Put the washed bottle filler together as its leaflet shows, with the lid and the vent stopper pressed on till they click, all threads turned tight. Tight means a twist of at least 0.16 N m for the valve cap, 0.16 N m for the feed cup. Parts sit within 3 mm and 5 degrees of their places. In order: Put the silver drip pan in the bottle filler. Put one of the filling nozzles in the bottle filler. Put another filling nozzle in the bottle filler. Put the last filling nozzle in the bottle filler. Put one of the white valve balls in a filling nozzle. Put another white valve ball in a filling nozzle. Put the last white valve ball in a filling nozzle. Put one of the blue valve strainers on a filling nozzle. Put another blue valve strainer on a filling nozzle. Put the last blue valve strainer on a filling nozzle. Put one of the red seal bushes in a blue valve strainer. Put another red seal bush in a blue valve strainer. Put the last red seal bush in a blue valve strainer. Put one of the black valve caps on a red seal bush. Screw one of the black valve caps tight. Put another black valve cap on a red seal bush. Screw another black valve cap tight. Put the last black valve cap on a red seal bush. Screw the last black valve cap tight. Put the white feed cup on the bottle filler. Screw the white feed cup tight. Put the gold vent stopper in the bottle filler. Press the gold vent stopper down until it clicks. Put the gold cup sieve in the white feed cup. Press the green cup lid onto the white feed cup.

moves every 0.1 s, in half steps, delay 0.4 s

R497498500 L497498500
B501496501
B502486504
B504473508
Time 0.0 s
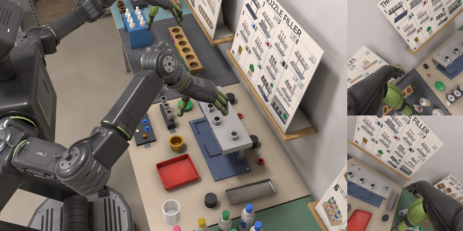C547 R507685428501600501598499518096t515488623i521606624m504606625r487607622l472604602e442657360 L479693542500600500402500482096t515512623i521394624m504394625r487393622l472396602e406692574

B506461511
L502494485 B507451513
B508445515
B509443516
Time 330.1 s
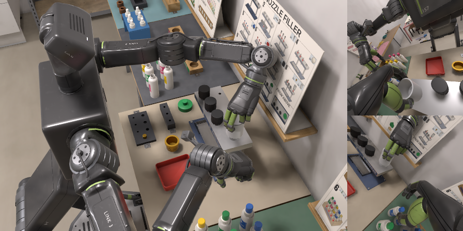C547 R527720393500600500581500558045t515517624i524577625m507577625r490540565l479539559e468685315 L535720447499600500559500580049t514485624i524422626m505422625r490457556l478458551e486682492

L498498504500426500500m500495500r500503503l501503503
L497498503500414500500t500502500i500497500r500502506l500502505
L497498503500406500500r500501504l500501503e471482593
L496496501499402499500i500501500l500500502
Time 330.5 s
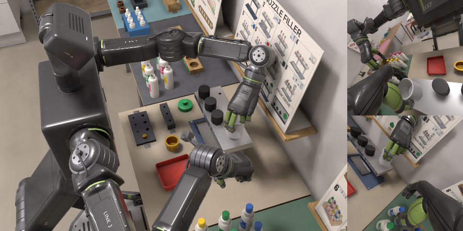C547 R527720393500600500581500558045t515517624i524577625m507577625r490540565l479539559e468684315 L535720446501600501548499588055t515489624i524418625m506418625r490457556l478459551e485682504

L496496501499406499500r500500502l501500502
L497498500499416499500e476440527
R499498501 L497498500500420500500r500500502
L497496500500420500500r500500502l500500502
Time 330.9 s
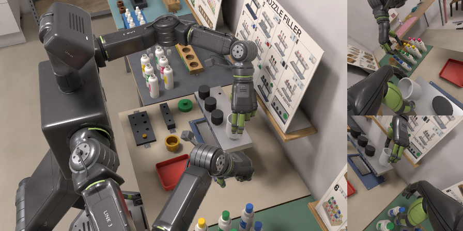C547 R527720393500600500581500558045t515517624i524577625m507577625r490540565l479539559e467684315 L536721447500600502476498597063t515492624i524414625m506415625r490460561l478461555e479678524

L497496500500418500500r500500502
L497498500500416500500r500500502l500500502e501460465
L499498501500408500500e511478452
L499496501500400500500
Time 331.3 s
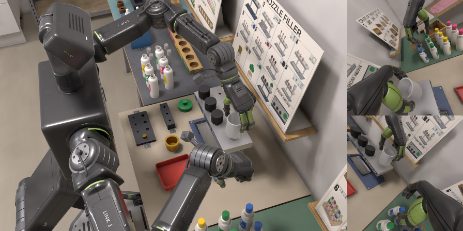C547 R527720393500600500581500558045t515517624i524577625m507577625r490540565l479539559e467685315 L535721447499600501430499571062t515492624i524415625m506415625r490460564l479461557e475664526

L499496501500394500500
L499498501501392499500e524504409
L499498501503392500500e534548416
L499498501501392501500t500494500i500505500m500505500e540586419
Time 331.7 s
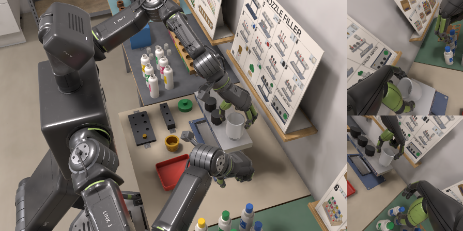C547 R527720393500600500581500558045t515517624i524577625m507577625r490540565l479539559e468684315 L535721447499600500401499514062t515492624i524415625m506415625r490460566l478461560e476657516

L498500504500390503500
L494502505500406503500i500505500m500505500
L493500504501448501500t501500500i500505500m500505500
L494500503i500505500m500505500
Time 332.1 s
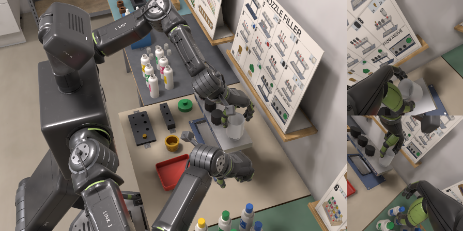C547 R527720393500600500581500558045t515517624i524577625m507577625r490540565l479539559e468684315 L536720447500600500420500440062t515492624i524415625m506415625r490460566l478461560e482665499

Li500505500m500505500
Lt501497500i500501500m500501500
Lt501489499i499503499m500502499r500500499l500500499
L497498500500516500500t502482499i499505499m500505499r500500497l501500497
